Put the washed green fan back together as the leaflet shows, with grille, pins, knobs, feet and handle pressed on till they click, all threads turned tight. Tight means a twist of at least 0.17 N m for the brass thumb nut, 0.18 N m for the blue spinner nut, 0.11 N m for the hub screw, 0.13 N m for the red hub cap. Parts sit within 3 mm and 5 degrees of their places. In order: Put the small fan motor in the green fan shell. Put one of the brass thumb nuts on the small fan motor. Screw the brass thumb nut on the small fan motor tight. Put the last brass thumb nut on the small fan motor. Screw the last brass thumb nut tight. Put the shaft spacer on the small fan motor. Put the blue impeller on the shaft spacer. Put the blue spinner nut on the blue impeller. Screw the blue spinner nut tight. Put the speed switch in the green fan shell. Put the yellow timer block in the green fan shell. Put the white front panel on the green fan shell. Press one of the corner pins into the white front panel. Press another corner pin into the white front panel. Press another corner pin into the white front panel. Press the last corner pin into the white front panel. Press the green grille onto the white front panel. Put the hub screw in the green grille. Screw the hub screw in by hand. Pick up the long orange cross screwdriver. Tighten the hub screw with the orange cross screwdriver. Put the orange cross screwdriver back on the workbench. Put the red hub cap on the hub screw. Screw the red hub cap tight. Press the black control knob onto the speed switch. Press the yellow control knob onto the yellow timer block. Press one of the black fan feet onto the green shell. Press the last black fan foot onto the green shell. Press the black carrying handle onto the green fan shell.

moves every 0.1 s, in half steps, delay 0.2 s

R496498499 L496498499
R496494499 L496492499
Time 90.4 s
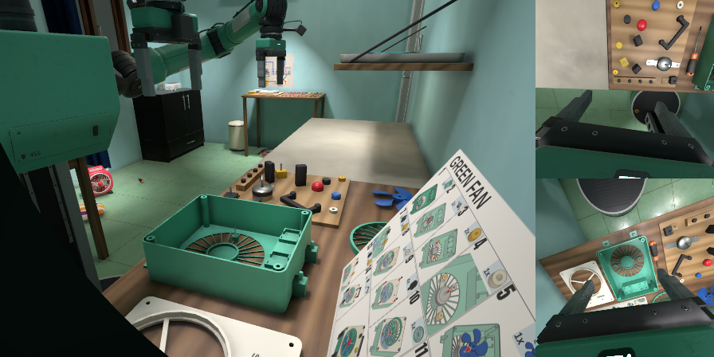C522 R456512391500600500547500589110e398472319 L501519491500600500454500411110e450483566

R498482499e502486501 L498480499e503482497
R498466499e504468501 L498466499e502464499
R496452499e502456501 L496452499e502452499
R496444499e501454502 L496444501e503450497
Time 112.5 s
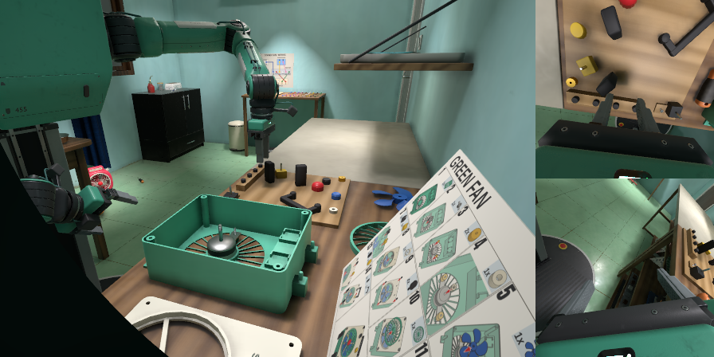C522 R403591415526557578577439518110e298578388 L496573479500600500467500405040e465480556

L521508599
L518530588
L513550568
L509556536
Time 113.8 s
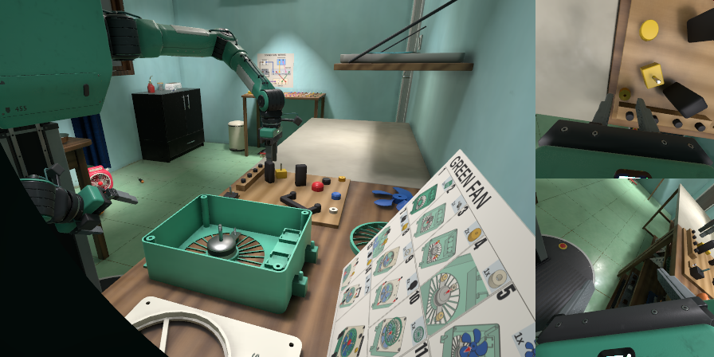C522 R403591415526557578577439518110e298578388 L501586502500600500467500405040e453485567

L499496498
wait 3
L496514499500502500500
L494530500
L496536501
L498532501
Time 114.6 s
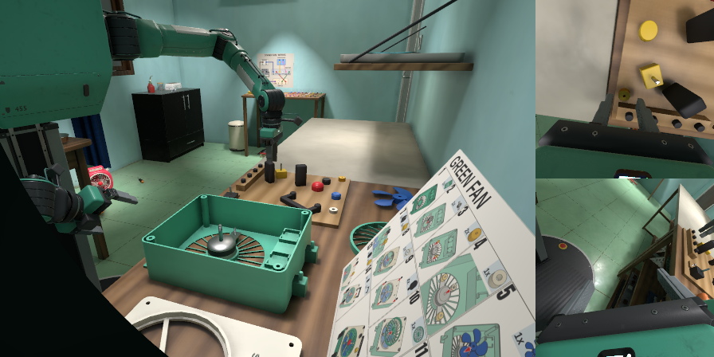C522 R403591415526557578577439518110e298578388 L501589502500600500467500406040e455485566

L498518499
hold
hold
L498498501500500500460
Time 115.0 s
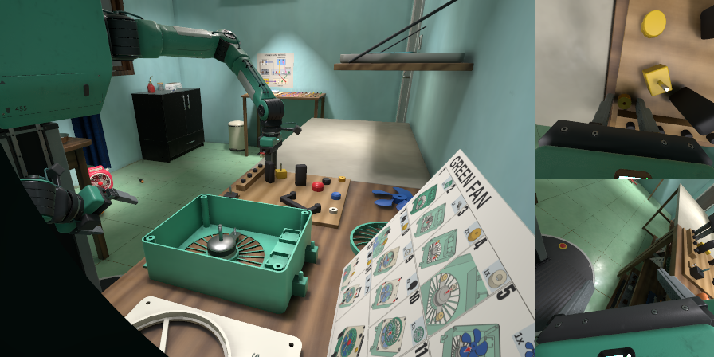C522 R403591415526557578577439518110e298578388 L501594502500600500467500406040e456487565

hold
L498498499
hold
hold
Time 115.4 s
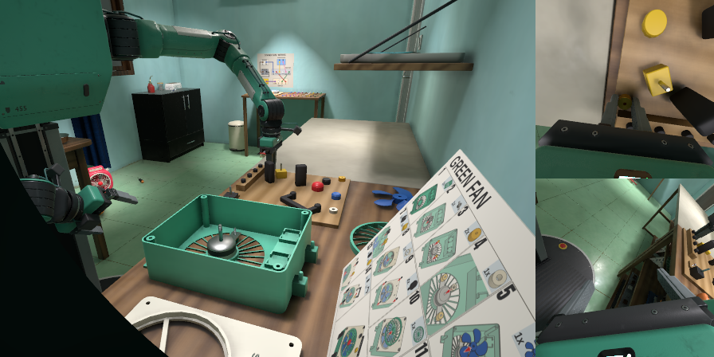C522 R403591415526557578577439518110e298578388 L501594502499600500467500406023e456487565

hold
L498478499
L495458495
L482444474
L469440452
L458454431
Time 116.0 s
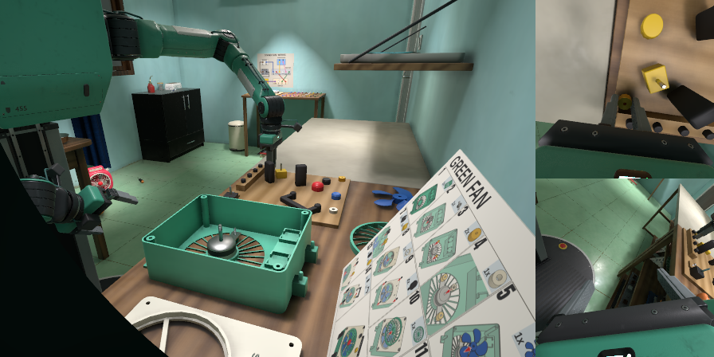C522 R403591415526557578577439518110e298578388 L500589502500600500467500406023e454485567

L450474416
L448486409
L446486409e549494449
L445486411
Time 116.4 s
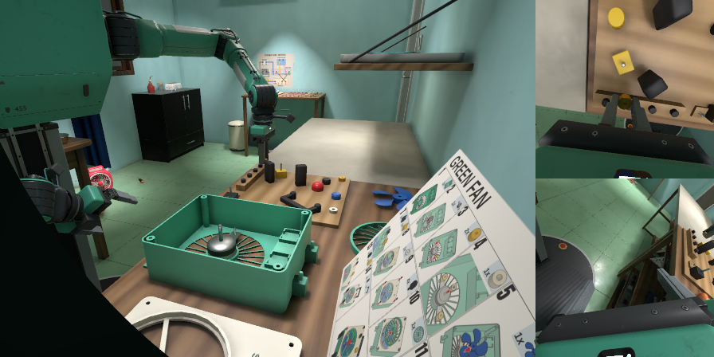C522 R403591415526557578577439518110e298578388 L491581486500600500467500406023e460485561

L445486411
L448488409
L455488405500498500500e555498419
L466488402500490500500
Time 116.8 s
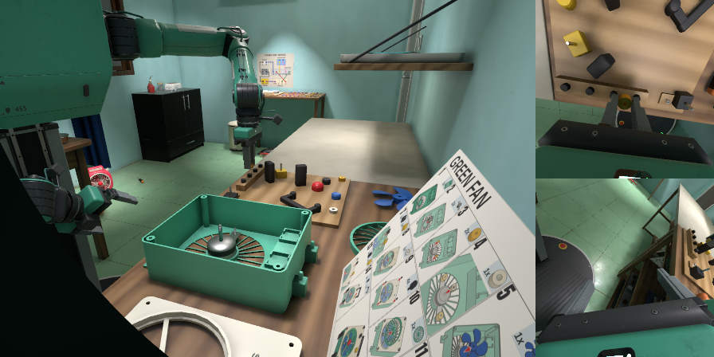C522 R403591415526557578577439518110e298578388 L480578467500600500467500406023e470485548

L479486399500476500500
L492486397498456499500
L503488397498440499500
L507488396499432502500e531508401
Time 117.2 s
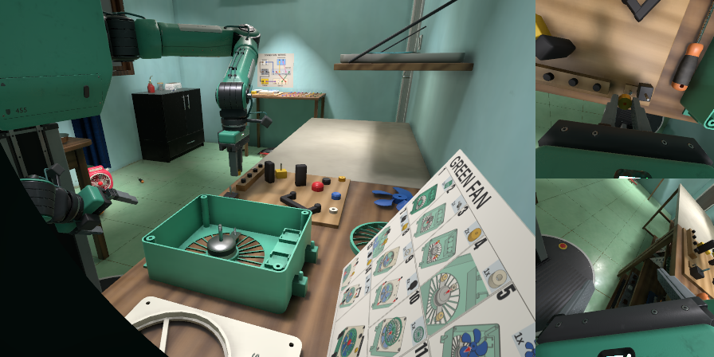C522 R403591415526557578577439518110e299579388 L475576446500600501479501402023e481485528

L507488396500430500500e526506403
L507488396498430499500e519506406
L506488398498430499500
L507488396498430499500
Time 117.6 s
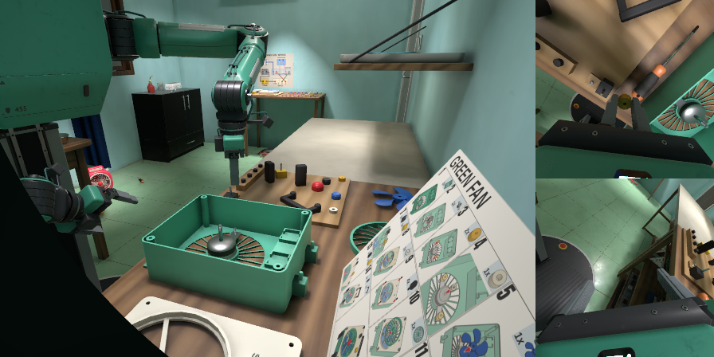C522 R403591415526557578577439518110e298578388 L477574421499600501535501406023e486487508

L506500400500434500500
L506528417498444499500
L504556439498456499500e495534434
L502564468498476499500
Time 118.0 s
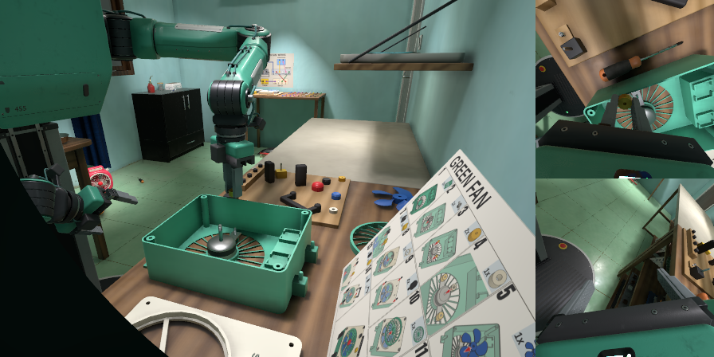C522 R403591415526557578577439518110e298578388 L479574402499600500571501429023e487492488

L501554490
L499532502
L499512502
hold
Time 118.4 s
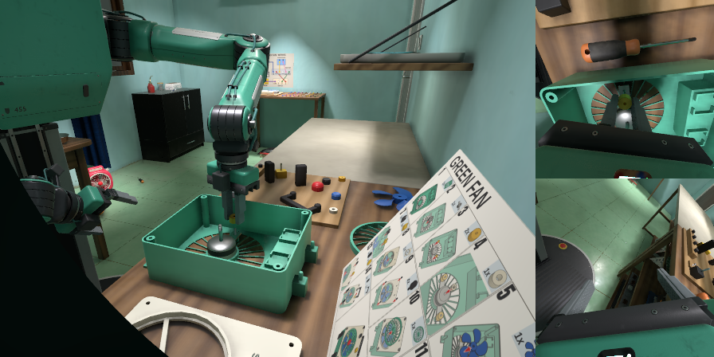C522 R403591415526557578577439518110e298578388 L479586396498600500581501441023e486498483

hold
hold
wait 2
L499498504
hold
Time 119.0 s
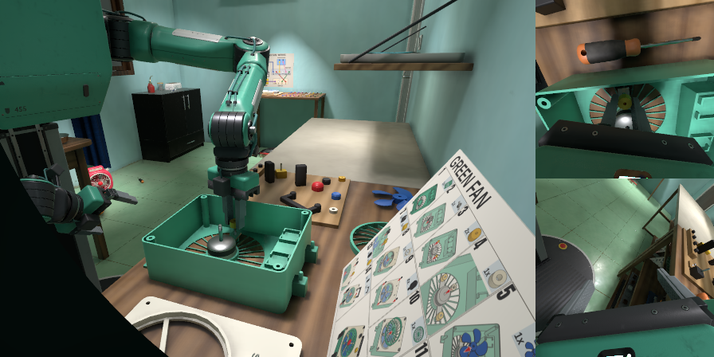C522 R403591415526557578577439518110e298578388 L480587396499600499581501441023e486498483

hold
hold
L498502499
L496504499502500499500
L496504501
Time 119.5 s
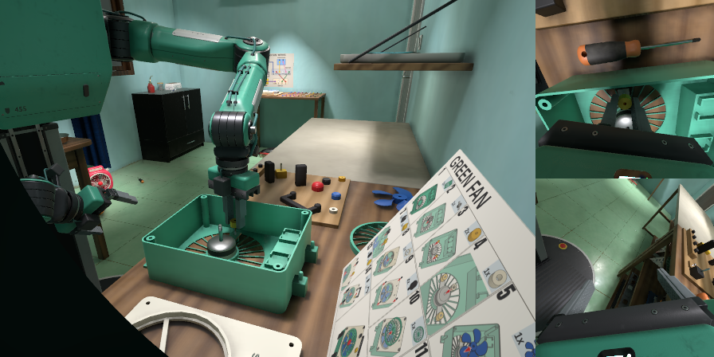C522 R403591415526557578577439518110e298578388 L480587396499600499581501441023e486498483

L498502501501500498500
hold
hold
hold
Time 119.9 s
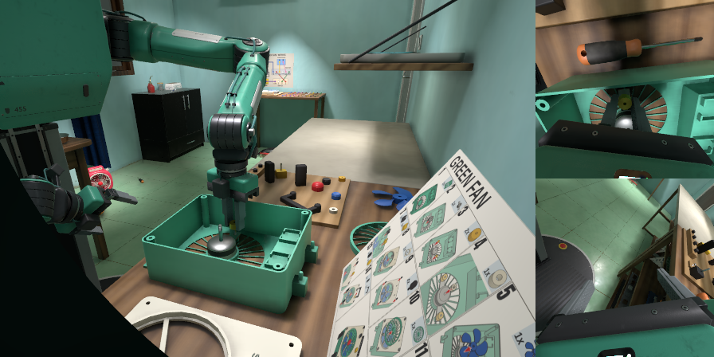C522 R403591415526557578577439518110e298578388 L479588396500600500581500441023e486499482

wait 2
L498500499
L498504499
L498508501
L499510502
L500510500
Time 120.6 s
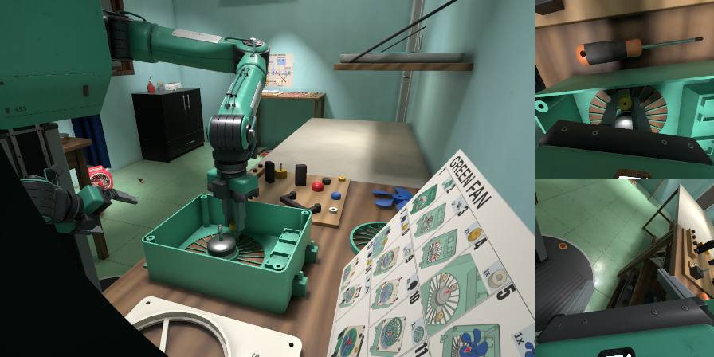C522 R403591415526557578577439518110e298578388 L479589396500600500581500441023e486499482

L498508499
L498508499
L498510501
L498508501
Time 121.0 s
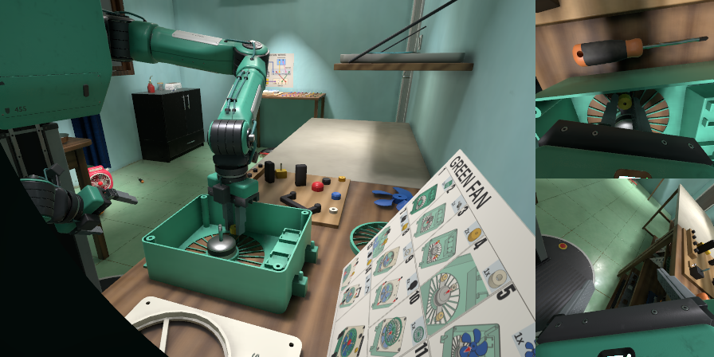C522 R403591415526557578577439518110e298578388 L479592396500600500581500441023e486501482

L498498501
hold
hold
hold
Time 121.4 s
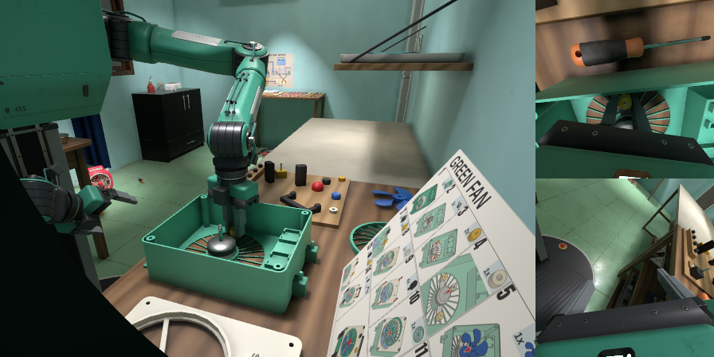C522 R403591415526557578577439518110e298578388 L479592396500600500581500441023e486501482

hold
hold
L498498501500542500500
L498498501500586500500
L498498501500604500500e502488494
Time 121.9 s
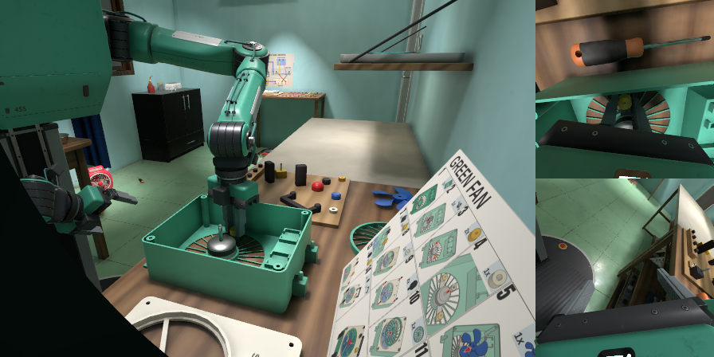C522 R403591415526557578577439518110e298578388 L479592396500600500566500425023e486501482

L498498501500604500500
L498498501500606500500e502486494
L498498501500606500500
L498498501500606500500
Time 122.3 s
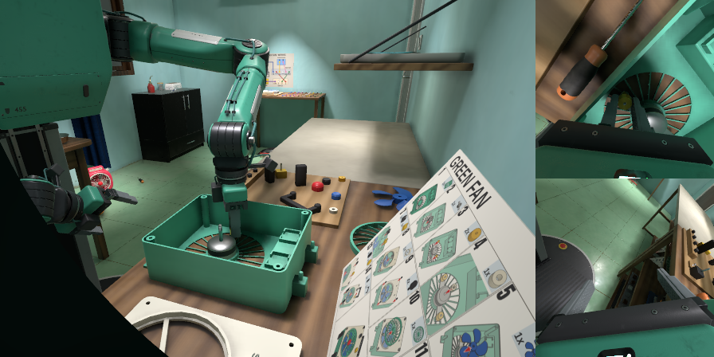C522 R403591415526557578577439518110e298578388 L479592396500600500505500400023e486499481

L498498501500606500500e500492492
L498498501500606500500
L498498501500604500500e500492492
L498498501500604500500
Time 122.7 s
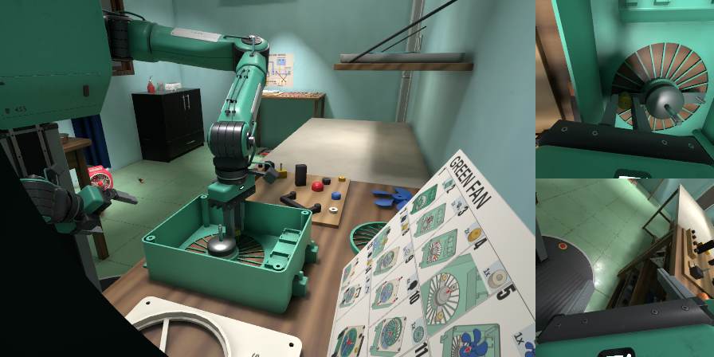C522 R403591415526557578577439518110e298578388 L479592397500600500433500426023e486497480

L498498501500606500500e500492492
L498498501500606500500
L498498501500606500500e500490492
L498498501500606500500
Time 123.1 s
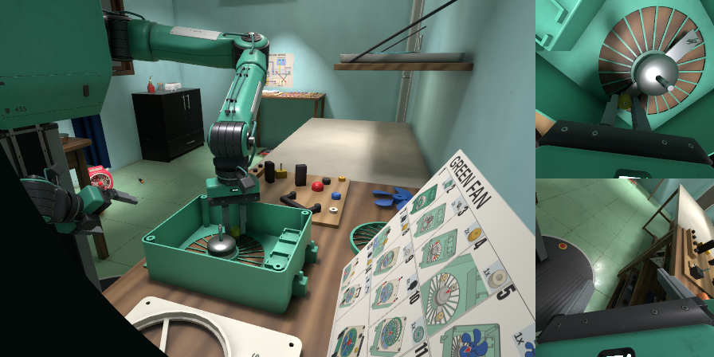C522 R403591415526557578577439518110e298578388 L479592397500600501400500494023e486495479

L498498501500606500500
L498498501500606500500e500496494
L498498501500602500500
L498498501500576500500
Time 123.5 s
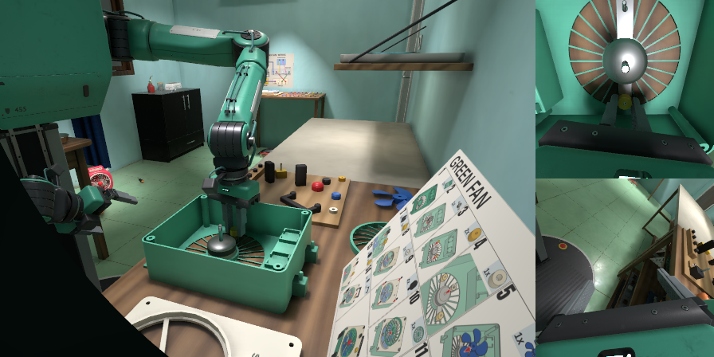C522 R403591415526557578577439518110e298578388 L480592397500600501425500566023e486493478

L498498501500550500500
L498498501500538500500e500496494
L498498501500534500500
L498498501500534500500
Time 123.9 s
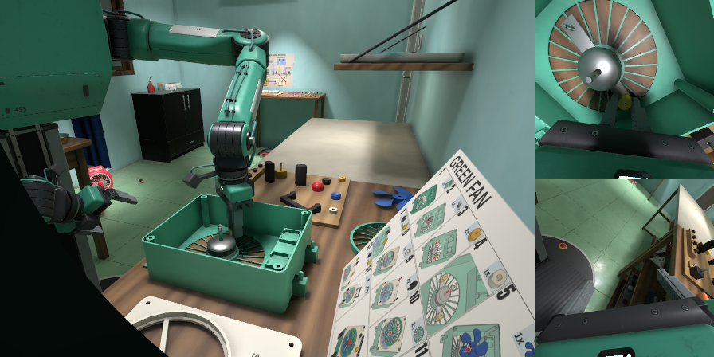C522 R403591415526557578577439518110e298578388 L480592397500600501461500592023e486493477

L498498501500540500500
L498498501500564500500
L498498501500588500500e500494494
L498498501500602500500
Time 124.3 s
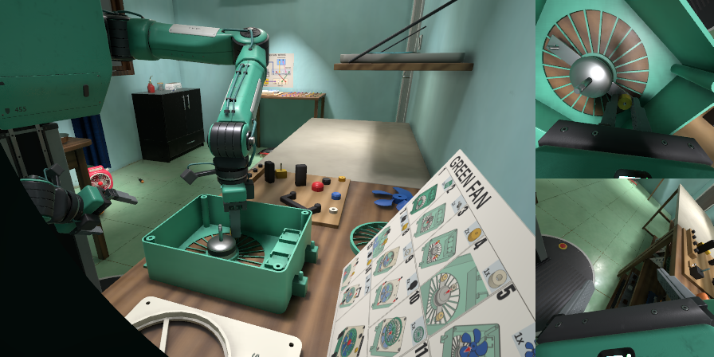C522 R403591415526557578577439518110e298578388 L480592396500600500503500600023e486492477

L498498501500606500500
L498498501500606500500e500494494
L498498501500604500500
L498498501500606500500
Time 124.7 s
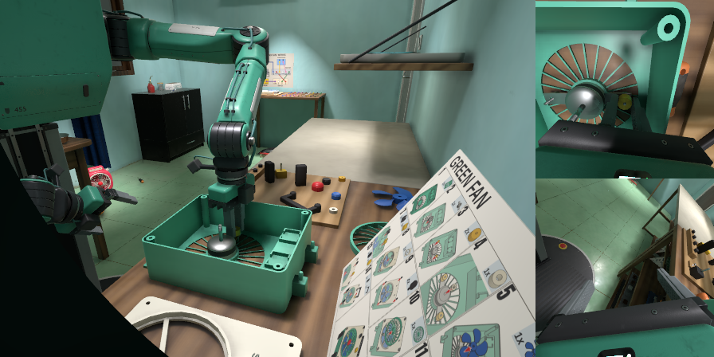C522 R403591415526557578577439518110e298578388 L480592396500600500565500576023e486491476

L498498501500606500500e500496500
L498498501500600500500
L498498501500566500500
hold
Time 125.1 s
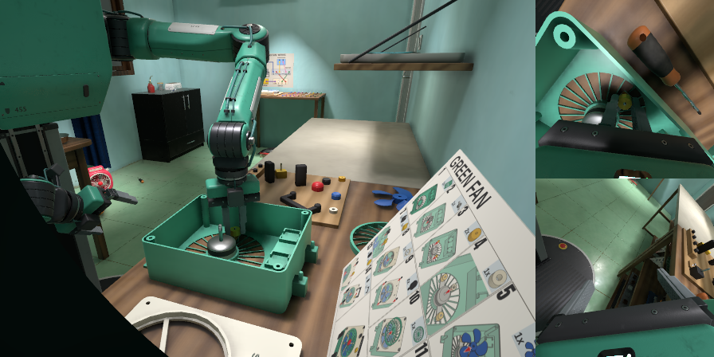C522 R403591415526557578577439518110e298578388 L480592396500600500600500510023e486490476

L498498501500504500500
hold
hold
L498498501500500500510
hold
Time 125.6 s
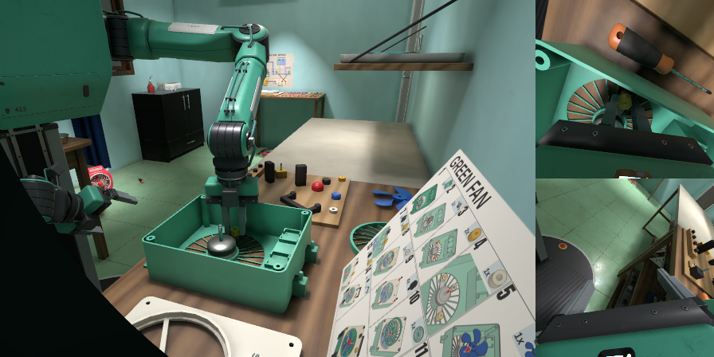C522 R403591415526557578577439518110e298578388 L480592396500600500600500498023e486490476

hold
hold
L500498500500476500500
L500498500500432500500e500500500
L498498501500402500500
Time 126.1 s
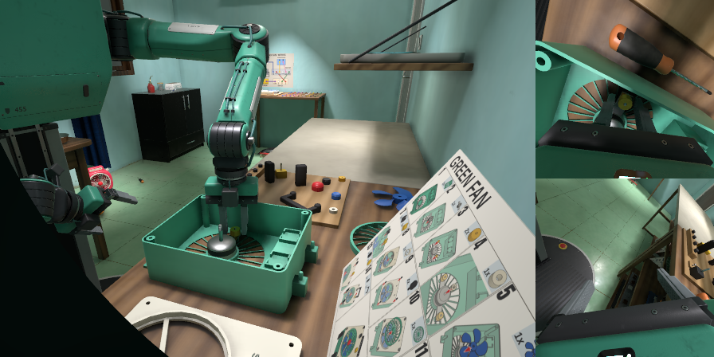C522 R403591415526557578577439518110e298578388 L479592396500600500600500500033e486490476

L498498501500392500500e499506502
L498498501500390500500
L498498499500392500500e499506502
L498500499500392500500
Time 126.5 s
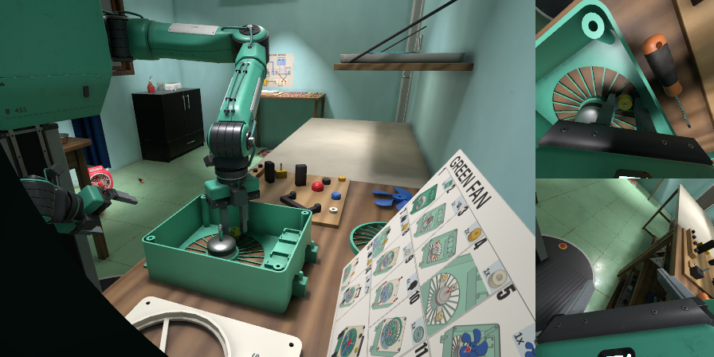C522 R403590415526557578577439518110e298578388 L479592397500600500576500565033e486491477

L500498500500392500500e500502500
L499498502500390500500
L498496499500390500500
L498498499500390500500e499506502
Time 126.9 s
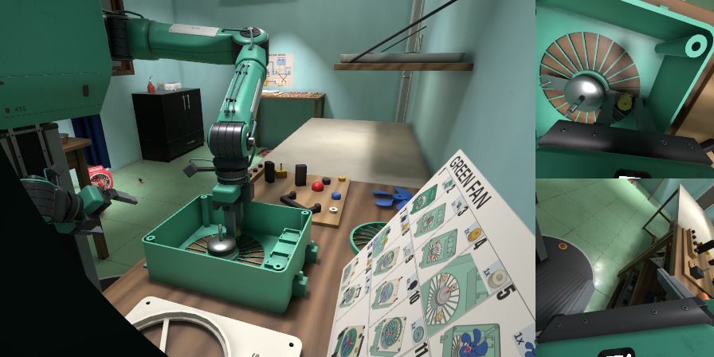C522 R403591415526557578577439518110e298578388 L480593397500600500506500600033e486492478

L498498501500390500500
L498498501500390500500e499506502
L498498501500392500500
L500498500500392500500e499506502
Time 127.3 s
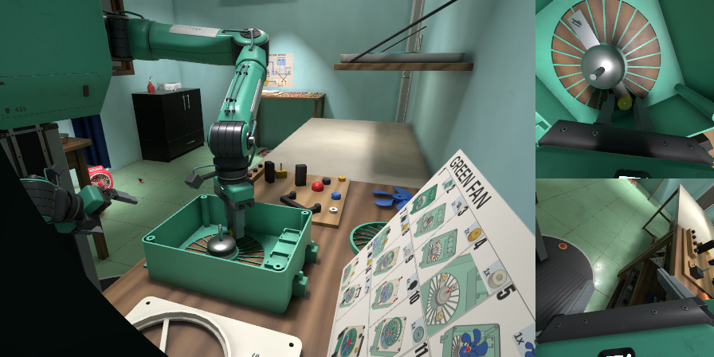C522 R403591415526557578577439518110e298578388 L479592396500600500424500565033e486494478

L499500502500390500500
L500498500500390500500e499506502
L498498501500390500500
L498498499500392500500
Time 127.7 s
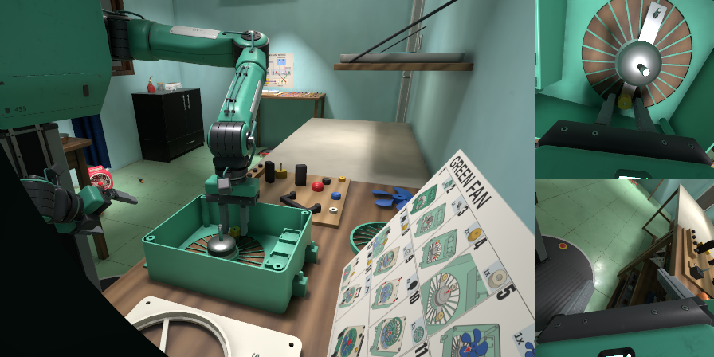C522 R403591415526557578577439518110e298578388 L479593397500600500400500500033e486495479

L498498501499392502500e499512504
L498498501499390502500
L498498499500390500500e499510504
L498500499500390500500
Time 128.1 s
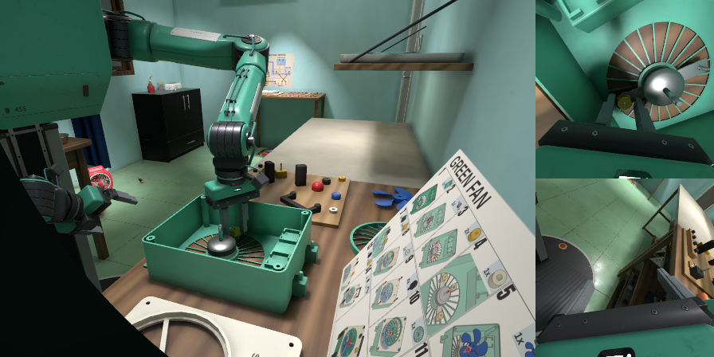C522 R403591415526557578577439518110e298578388 L479592397500600500430500428033e486497480

L498498499500390500500e499508504
L498498501500390500500
L498498501500392500500e499508504
L498498501500392500500
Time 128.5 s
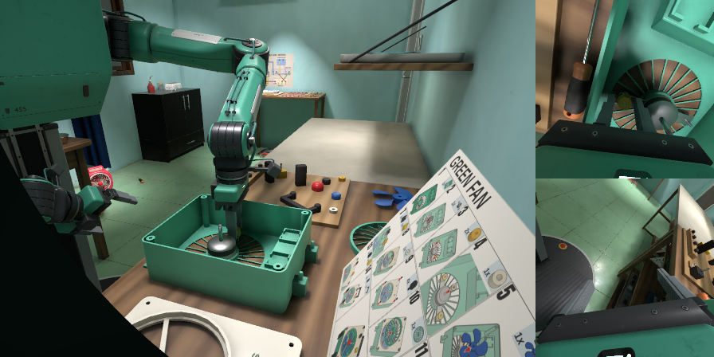C522 R403591415526557578577439518110e298578388 L479592397500600500504500400033e486499481

L500496500500390500500e499508504
L500498500500414500500
L500498500500458500500
L498500501
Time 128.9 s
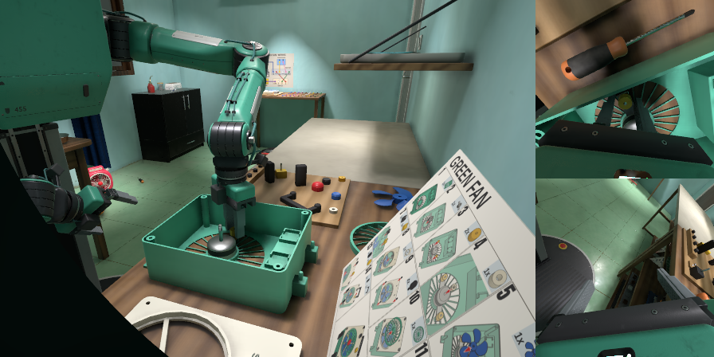C522 R403591415526557578577439518110e298578388 L479592397500600500574500433033e486501482

hold
L498498501500500500467
hold
hold
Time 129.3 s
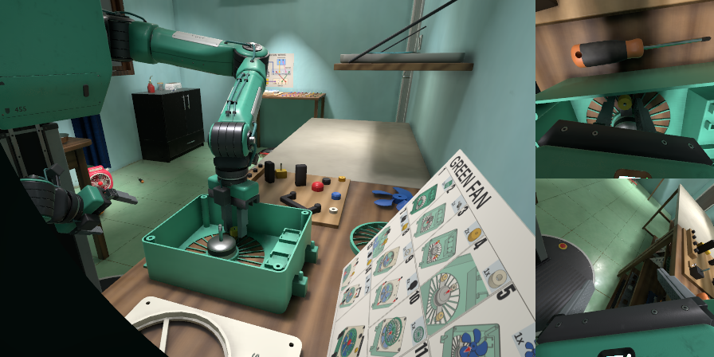C522 R403591415526557578577439518110e298578388 L479592397500600500581501441025e486502482

hold
L498498499500524500500
L498498499500564500500
L498498499500592500500e501490496
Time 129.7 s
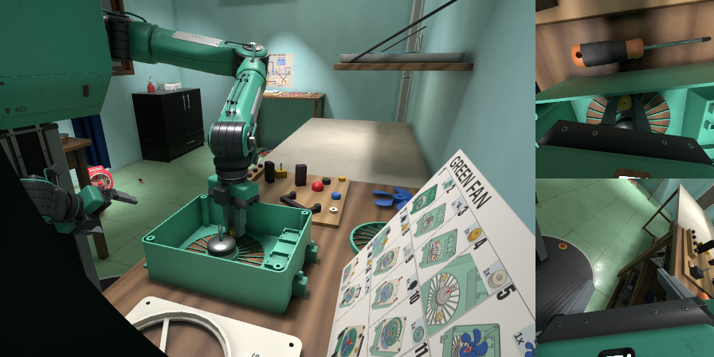C522 R403591415526557578577439518110e298578388 L479592397499600500580501440023e486502482

L498498499500602500500
L498498499498604499500e502486494
L498498501498604499500
L498498501501604498500
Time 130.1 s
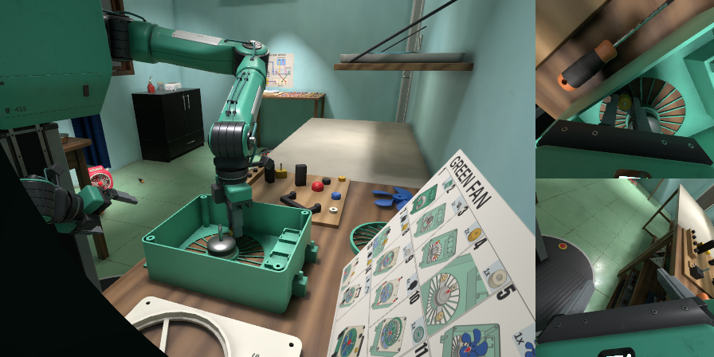C522 R403591415526557578577439518110e298578388 L480592397499600500525501403023e486499481

L498498501501604498500e501490490
L498498501500602500500
L498498501500602500500
L498498501500604500500e500492492
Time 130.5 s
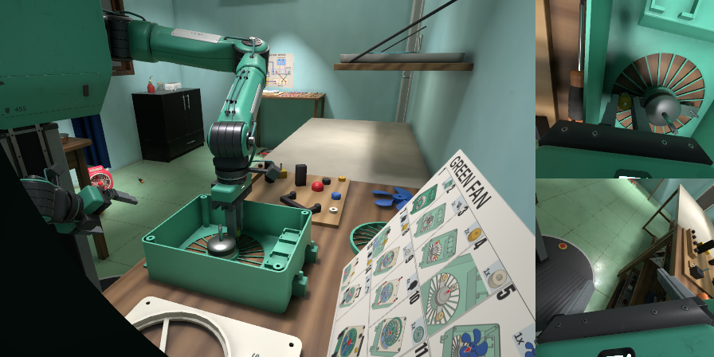C522 R403591415526557578577439518110e298578388 L480592396500600500451500413023e486497480

L498498501500604500500
L498498501500602500500e500492492
L498498501500604500500
L499498502500604500500e500492492
